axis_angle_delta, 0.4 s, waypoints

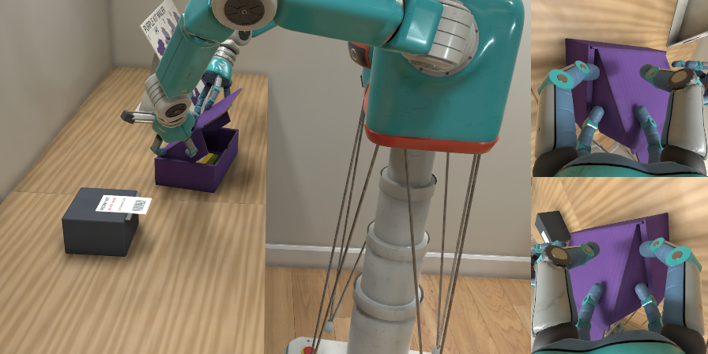R 496 -103 913, 23 64 -73, -85 -24 -47, 62, tips 0 -37 123, 38 0 123, 0 38 123, -38 0 123. L 512 94 912, 11 -70 -71, 77 -39 50, 62, tips 0 38 123, 38 0 123, 0 -38 123, -37 0 123. Base. Camera 210 1267 1433, 8 -89 -45, -99 -12 6

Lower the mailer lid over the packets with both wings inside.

right position: 0.0 0.0 0.0; rotation: 0.36 0.60 -0.72 0.1; thumb: 0.0 -0.1 0.0; index: 0.0 0.0 0.0; middle: 0.0 0.0 0.0; ring: -0.1 0.0 0.0
left position: 1.3 -0.6 4.5; rotation: -0.13 0.09 0.99 8.9; gripper: 6.2; thumb: 0.0 -0.1 0.0; index: 0.0 0.0 0.0; middle: 0.0 0.0 0.0; ring: 0.0 0.0 0.0
base: 0.0 0.0 0.0
